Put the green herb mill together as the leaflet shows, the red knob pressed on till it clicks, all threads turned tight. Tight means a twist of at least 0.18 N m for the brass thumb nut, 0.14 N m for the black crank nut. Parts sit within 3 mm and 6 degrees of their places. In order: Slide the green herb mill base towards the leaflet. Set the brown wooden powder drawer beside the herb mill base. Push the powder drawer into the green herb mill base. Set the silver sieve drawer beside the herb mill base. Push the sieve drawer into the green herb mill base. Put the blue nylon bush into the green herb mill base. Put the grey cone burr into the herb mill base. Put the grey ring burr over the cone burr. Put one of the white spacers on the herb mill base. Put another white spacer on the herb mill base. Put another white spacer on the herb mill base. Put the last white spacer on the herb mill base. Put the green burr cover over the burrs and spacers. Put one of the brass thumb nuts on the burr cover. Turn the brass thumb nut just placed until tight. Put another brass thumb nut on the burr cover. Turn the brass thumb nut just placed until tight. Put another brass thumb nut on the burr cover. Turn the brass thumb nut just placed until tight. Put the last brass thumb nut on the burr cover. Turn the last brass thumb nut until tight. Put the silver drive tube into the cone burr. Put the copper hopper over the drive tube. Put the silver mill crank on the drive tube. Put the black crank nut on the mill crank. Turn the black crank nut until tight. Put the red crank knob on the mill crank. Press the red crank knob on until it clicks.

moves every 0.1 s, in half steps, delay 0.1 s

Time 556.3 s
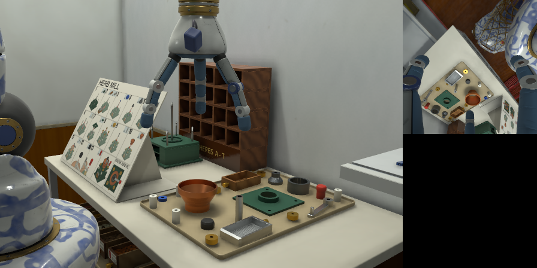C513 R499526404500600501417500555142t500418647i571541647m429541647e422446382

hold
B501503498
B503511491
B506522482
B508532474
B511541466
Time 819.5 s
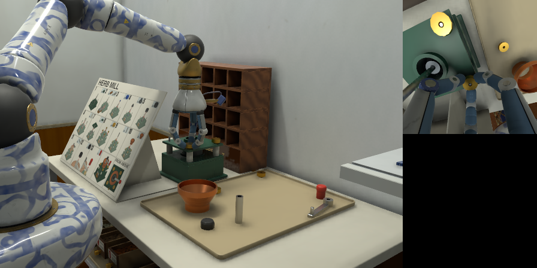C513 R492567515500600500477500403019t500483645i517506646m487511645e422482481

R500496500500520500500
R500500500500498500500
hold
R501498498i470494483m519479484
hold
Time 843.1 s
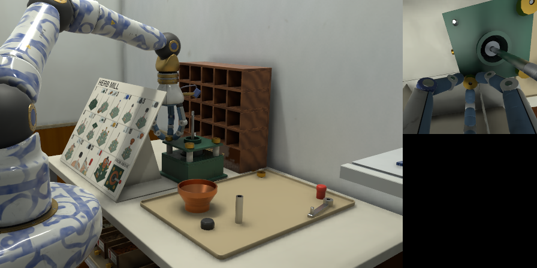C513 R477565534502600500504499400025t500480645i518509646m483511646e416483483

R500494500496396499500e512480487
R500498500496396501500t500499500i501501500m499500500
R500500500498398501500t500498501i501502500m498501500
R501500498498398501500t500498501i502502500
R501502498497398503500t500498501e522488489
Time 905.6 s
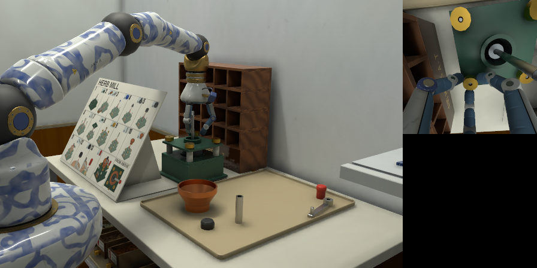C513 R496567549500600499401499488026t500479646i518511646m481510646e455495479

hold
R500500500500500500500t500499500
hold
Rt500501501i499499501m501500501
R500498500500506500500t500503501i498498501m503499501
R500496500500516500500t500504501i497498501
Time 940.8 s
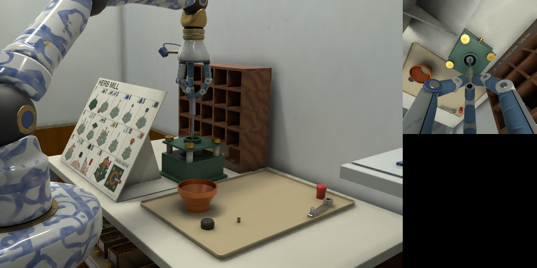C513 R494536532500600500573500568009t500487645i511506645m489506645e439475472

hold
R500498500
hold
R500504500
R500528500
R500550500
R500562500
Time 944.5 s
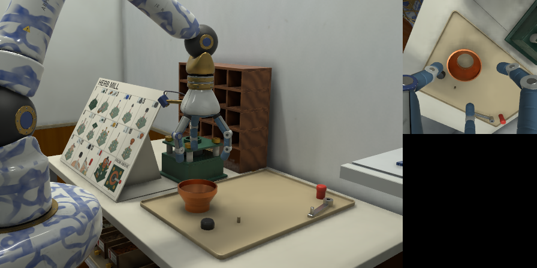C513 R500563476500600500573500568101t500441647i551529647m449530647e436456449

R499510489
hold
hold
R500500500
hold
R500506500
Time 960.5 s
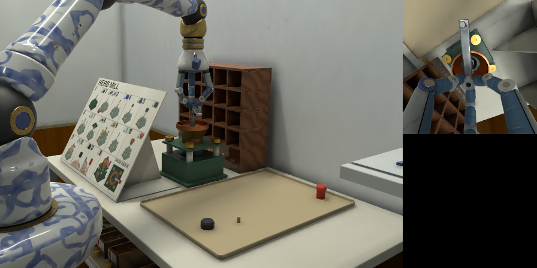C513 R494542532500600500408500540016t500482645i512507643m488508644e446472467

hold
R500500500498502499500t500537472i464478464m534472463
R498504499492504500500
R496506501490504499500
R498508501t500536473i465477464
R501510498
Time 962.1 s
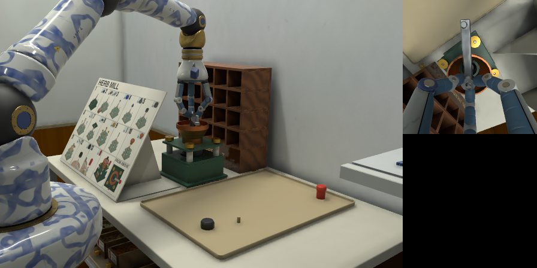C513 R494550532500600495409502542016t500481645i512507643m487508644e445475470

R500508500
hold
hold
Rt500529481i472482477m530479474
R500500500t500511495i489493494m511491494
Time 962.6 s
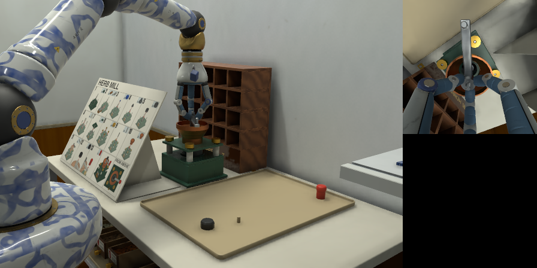C513 R493551532501600495409502542016t500481645i512507643m487508644e445475470

R500498500t500499500i500500501m500500501
R501494498t500499500i500501500m499500500
R503472495t500499500i500501499m499500500
R509448484t500499499i501501498m498500499
R526442451t500497500i503501499m498501499
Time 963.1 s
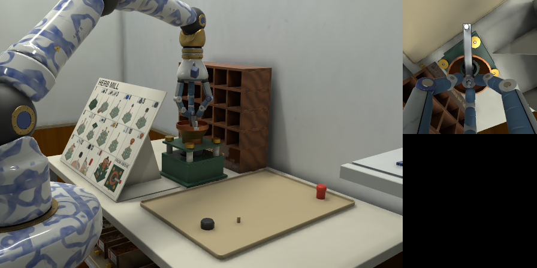C513 R494547532501600495409502542020t500479645i513509644m485509645e445475470

R541456416502500501500i506503501m494503500
R544482392t500497501i507503502m494503501
R534508381502502501500t500497501i506503502m495503502
R524528378i504502502m496502502
R520540379i503501501
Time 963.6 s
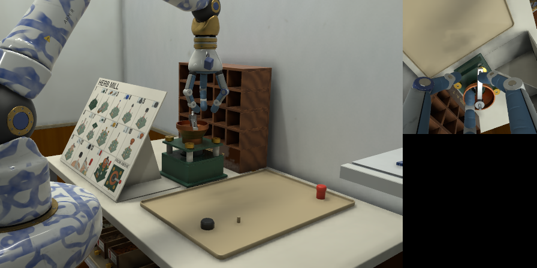C513 R503542507500600497410502543034t500474646i521512645m479512646e445463456

R515548382500500500500e490472452
R508554386
R503560387502502501500
R501564388
R496568391
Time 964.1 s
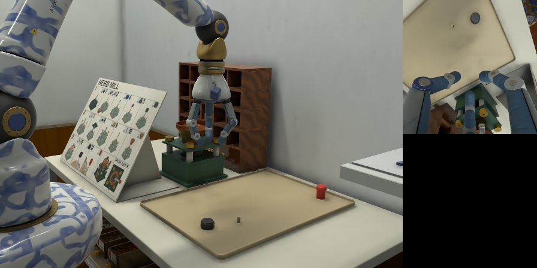C513 R506556477500600499410501543037t500474646i523513646m477513647e444456442

R492570398500502500500
R492564407
R495554420
R495540441500500500500
R496528460
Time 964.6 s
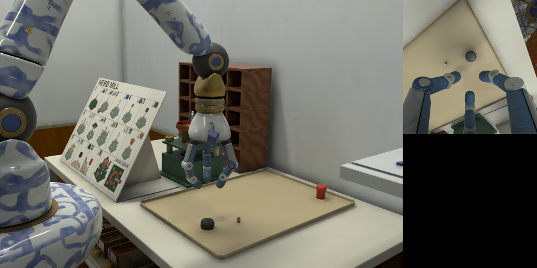C513 R505572453500600500410500544037t500474646i523513646m477513647e447454436

R498516477
R499508487500500500500
R499504496
hold
hold
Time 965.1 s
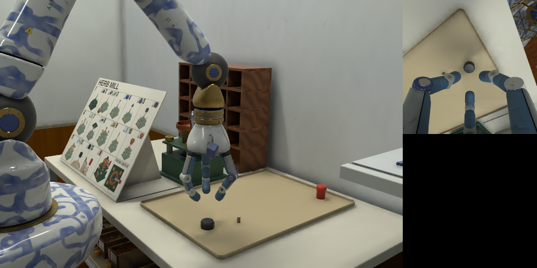C513 R504576448500600500410500544037t500474646i523513646m477513647e449455434

R500498500
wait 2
R502522499
R502546499
R502558499e535526526
R500558500
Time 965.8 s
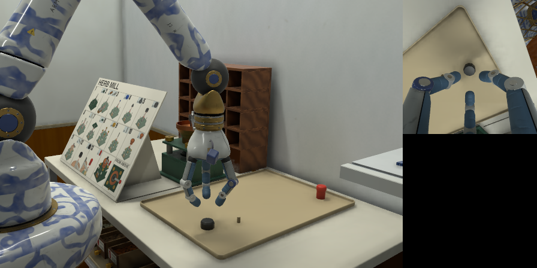C513 R505580448500600500410500544037t500474646i523513646m477513647e452457436

R500550500
R500540500
R500522500
hold
hold
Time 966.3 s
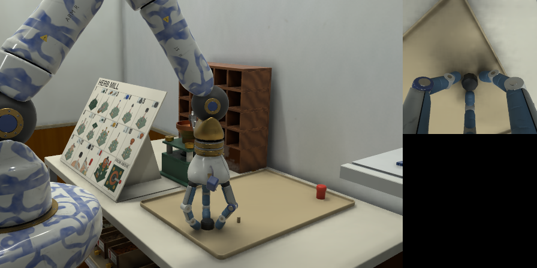C513 R505592448500600500410500544037t500474646i523513646m477513647e459462440

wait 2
Rt500502500i498499500m502499500
Rt500504500i496498500m504498500
hold
Rt500504500i496498500m504498500
Rt500503499i495497498m506497498
Rt500518491i477487486m524486485
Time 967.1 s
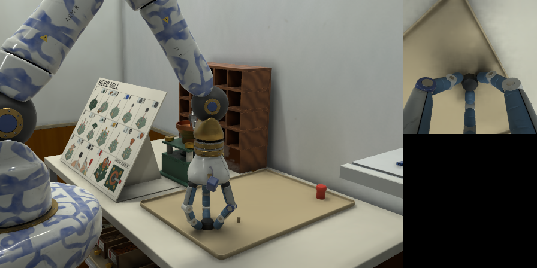C513 R505592448500600500410500544029t500478646i520511646m481511647e459462440

R499496502t500531481i463479470m537478469
R499472510500496500500t500532479i462479467m538478467
R498444522500490500500t500531480i463480469m536478469
R494422552500478500500
R491414580500466500500i462480469
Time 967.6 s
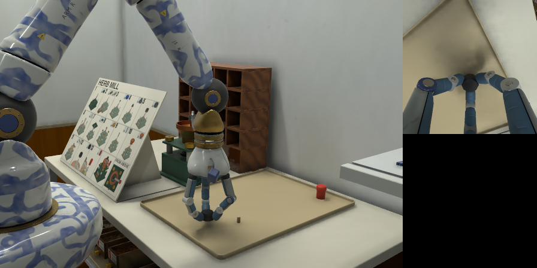C513 R505586451500600500409500541022t500481645i518509645m485510645e455459439

R489410596499458502500i462480468m535477468
R488410600499456502500
R488408600500456500500
R488408600500456500500
R490408601500456500500e485500519
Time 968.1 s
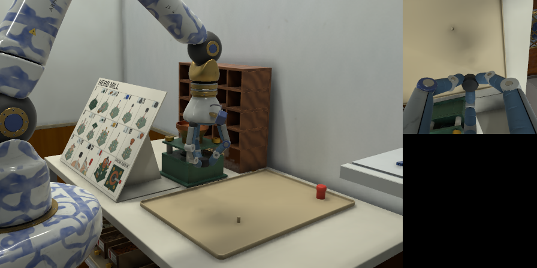C513 R502563474500600500400500507022t500481645i517509645m484510645e444454438

R489410603499456502500e491506527
R488418608501456502500
R488430615501454502500
R486452623502454501500
R483474632500454500500
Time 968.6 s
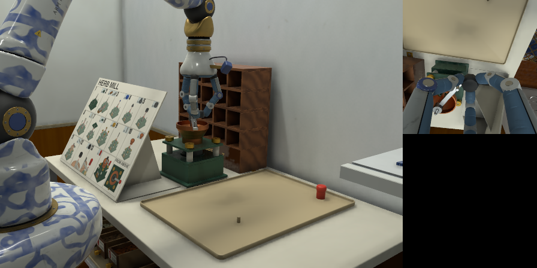C513 R498540501500600500405500468022t500481645i517509645m484510645e443457445

R485494626500458500500
R488506613502464501500
R492520577502476501500
R495530540502488501500
R498528514
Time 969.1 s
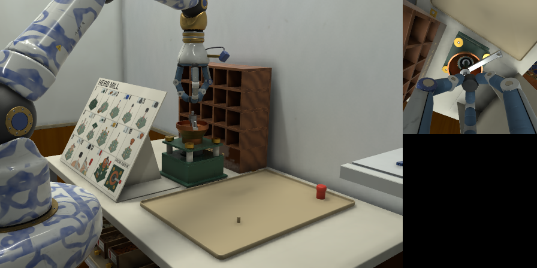C513 R494538530500600499421500438022t500481645i517509645m484510645e449470463

R501518504
hold
hold
R501500498
hold
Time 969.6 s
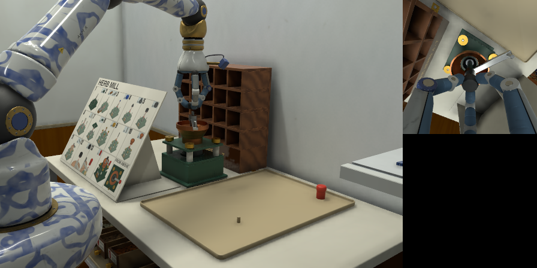C513 R494543532500600500423500437022t500481645i517509645m484510645e450472464

R500500500
R500502500i461480468m535476469
R500506500
R500508500
R500510500
R501512498i463480469
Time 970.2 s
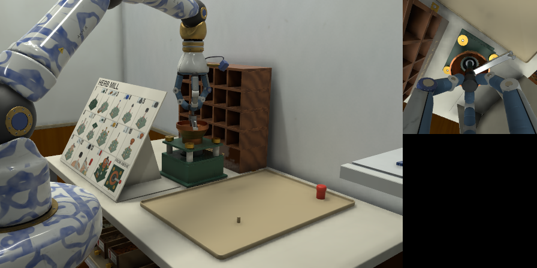C513 R494544532500600500422500437022t500481645i516510645m483509645e450472464

R501512498
R500512500i464480470m536478469
R500510500
R500510500
R500500500t500529482i465479471m536479470
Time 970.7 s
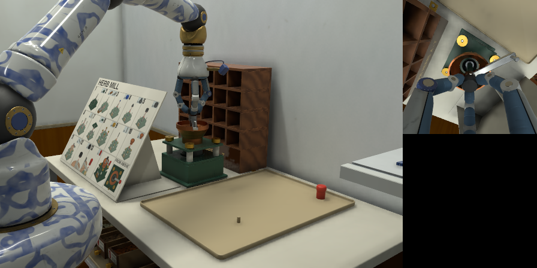C513 R494546532500600500422500437022t500481644i516510645m483509645e450472464

hold
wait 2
R500500500
hold
R500500500500512500500
R500500500500542500500
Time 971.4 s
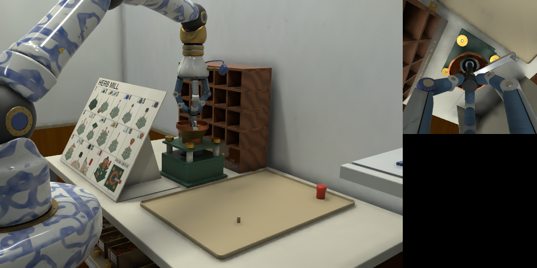C513 R494546532500600500422500437022t500481644i517510645m484509645e450472464

R500500500500576500500
R500500500500602500500
R500500500501616498500m534477471
R500500500501620498500
R498500499500622500500
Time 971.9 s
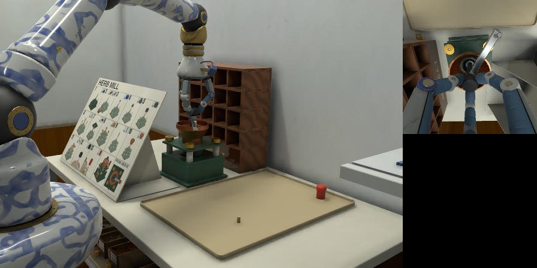C513 R494546532500600500400500502022t500481644i517509645m484510645e448472466

R498500499500624500500e479506517
R500500500498624499500
R498500499498624499500
R498500499501624498500
R498500499501622498500
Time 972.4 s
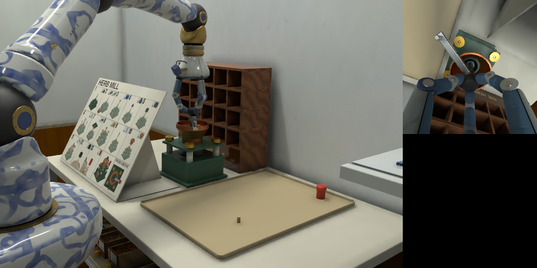C513 R494546532500600500457500590022t500481645i517509645m484509645e443474469

R498498499500622500500e479508515
R498498499500624500500
R498498499501622498500
R498498499501622498500
R498498499501624498500
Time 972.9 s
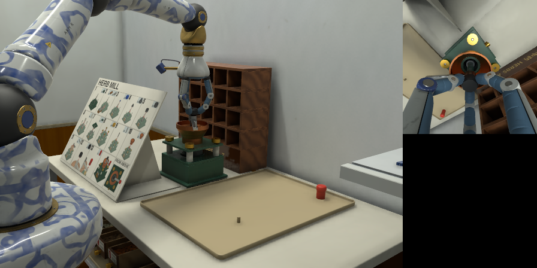C513 R494547532500600500561500580022t500481644i517510645m483509645e439475473

R498498499501624498500
R498498499502622499500e481512516
R498498499502624501500
R498498499500624500500
R498498499500624500500
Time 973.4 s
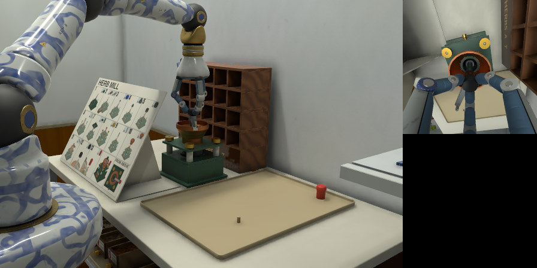C513 R494547532500600500598500481022t500481644i517510645m484510645e435478477

R498498499501622498500
R498498499501624498500e481516516
R498498499501624498500
R498498499501622498500t500528482i465481471m533478471
R499498498501622498500t500528483
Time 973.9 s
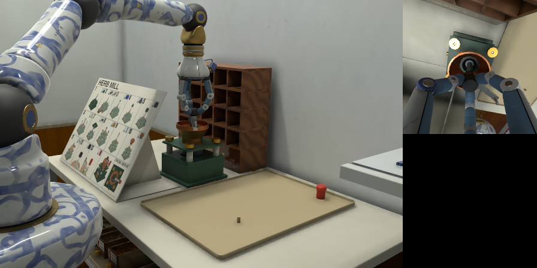C513 R494547532500600500527500404022t500481644i517509645m484510645e431482480

R499498498500622500500i465481472m533478472
R499498498500604500500e490518514
R499498498500560500500t500529482i464481471
hold
hold
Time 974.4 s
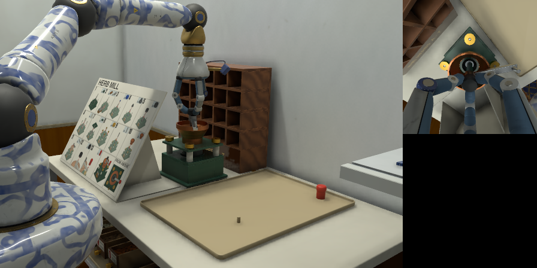C513 R494547532500600500440500420022t500481645i517509645m484510645e429486483

R500498500500500500500
hold
hold
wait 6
R498498499500494500500t500517492i478489487m520486487
R499498498500486500500t500502499i497499499m502498499
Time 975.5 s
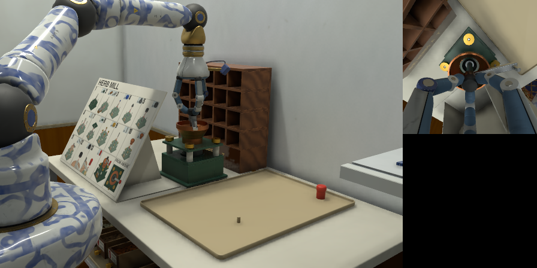C513 R494547532500600500439500420022t500481645i517509645m484510645e429486483

R499496498500464500500t500499500i501500500m500501500
R498496499498440499500t500499500i501500500m499501500
R500494500500416500500t500500499
R501492498500398500500
R501490498499388502500i499499499e509486488
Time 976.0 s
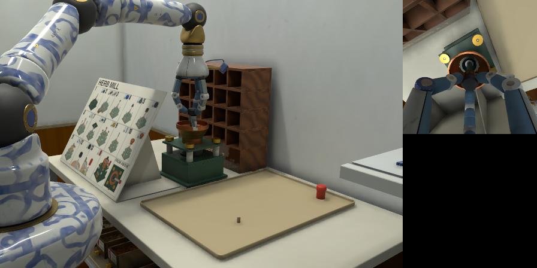C513 R494546532500600500476500403028t500478645i520511646m482510646e430484482

R500492500499386502500
R500494500500386500500t500501500
R500498500500388500500t500502500
R500498500500388500500t500500501i501501500m498501500
R502500501499388502500t500499501i502501501
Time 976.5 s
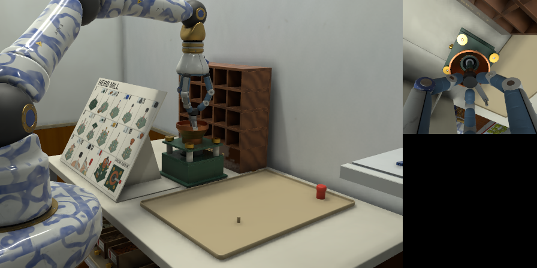C513 R494544532500600500570500428026t500479645i519510645m482511645e433479478

R500500500499388502500t500498501e511492490
R500500500500386500500t500498501i502501501m498501501
R500500500500388500500t500497501i501501501m498501501
R501498498499386502500
R501498498499386502500i501501500
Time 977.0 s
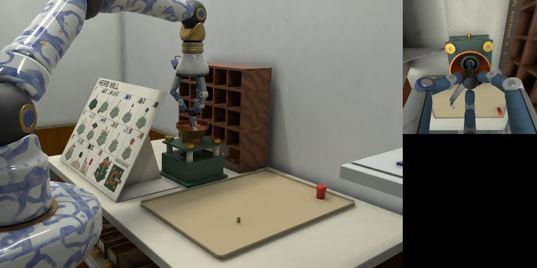C513 R494545532500600500598500521032t500476646i521512646m479512646e436476475

R500500500500388500500e511494490
R500500500500388500500
R500500500498386499500
R500498500499386502500
R500498500499386502500
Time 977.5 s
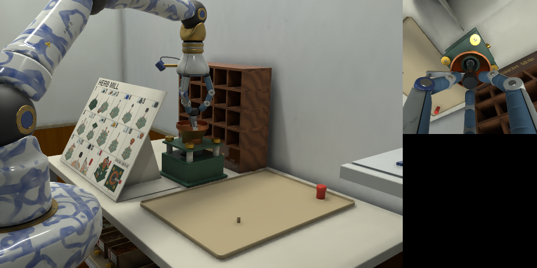C513 R494545532500600500533500594034t500475646i522512646m479512646e440474472

R500500500499386502500
R500500500500388500500
R500502500500388500500e510496492
R500506500500388500500
R500510500500388500500
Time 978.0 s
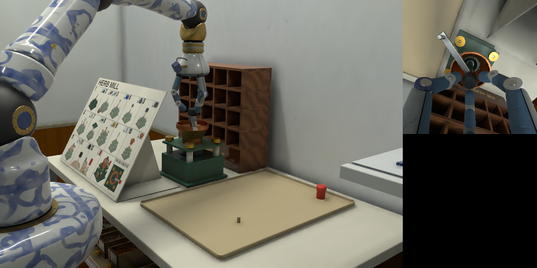C513 R494545532500600500437500578034t500475646i522513646m479512646e444473468

R502508501500394500500
R500504500500432500500
hold
R500500500500496500500
hold
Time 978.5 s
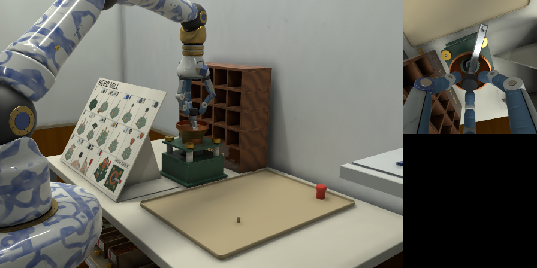C513 R494546532500600500402500518034t500475646i522513646m479512646e447472466

hold
R500500500500506500500t500502500i498499500m502499500
R499500498500516500500t500505500i496498500m504498500
R500500500500540500500
R500498500500566500500t500504500i496498500m503498500
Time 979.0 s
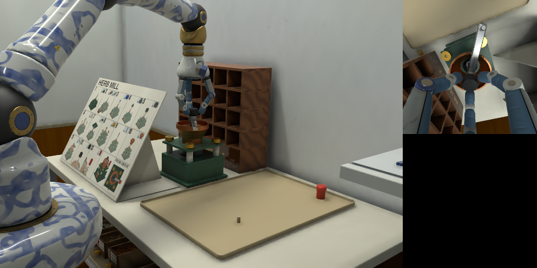C513 R494546532500600500403500523030t500477646i521512646m480512646e447472466

R500500500500594500500t500504498i496498498m504497498e482504514
R498500499500612500500t500510495i487493493m513492493
R498500499501620498500t500516492i479489488m520488488
R500498500501622498500t500517492i479489488m521487487
R500496500500624500500
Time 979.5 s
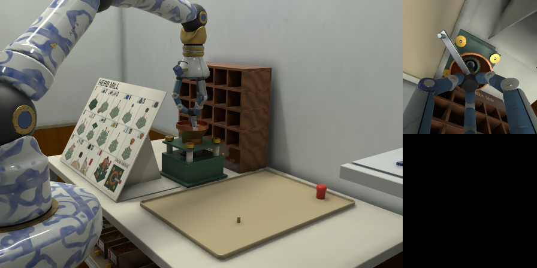C513 R494547532500600500451500587023t500480646i518509645m483510646e443473469

R500498500500622500500i480490489
R498498499501622498500e479508515
R498496499501622498500m519488488
R500496500501624498500
R500498500502624499500
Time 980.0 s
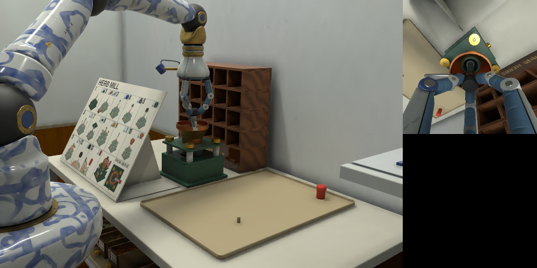C513 R494547532500600500556500583023t500481646i517509645m483510646e439475473

R500496500502622499500e481510516
R500496500500622500500
R500498500500622500500
R500496500501622498500
R500496500501622498500
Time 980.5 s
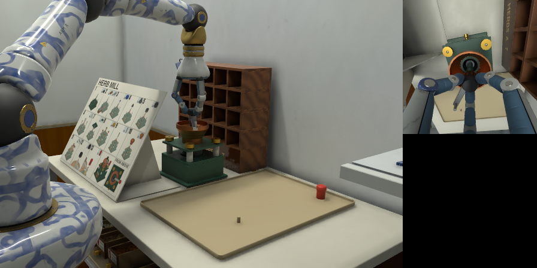C513 R494547532499600500599501487023t500481646i517509645m483510646e435478477

R500496500501622498500
R501496498501622498500e483518516
R501496498501624498500i479491489m519486488
R500496500500622500500
R501496498500622500500
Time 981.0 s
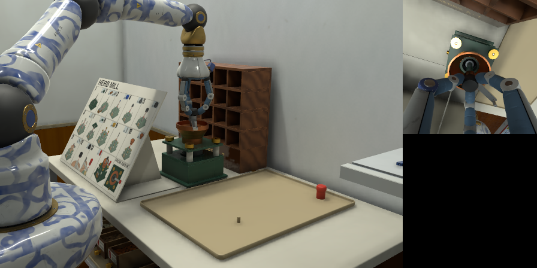C513 R494547532500600500533500406023t500481646i517510645m483510646e431482480

R499496498500622500500
R498496499501614498500e488518515
R498496499500574500500
hold
R499496498500504500500
